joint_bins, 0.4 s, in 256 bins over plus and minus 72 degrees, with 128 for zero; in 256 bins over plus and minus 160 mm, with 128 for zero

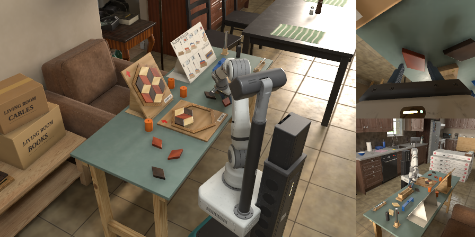R joints 38 21 107 -31 42 78, 440 -397 28, -4 -41 -91, 100 -8 0, 62. Torso joints 302. Base. Camera -551 1069 1179, 56 -58 -60, -72 -69 0

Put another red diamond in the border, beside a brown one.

128 128 128 128 128 128 93 128 128 128 128
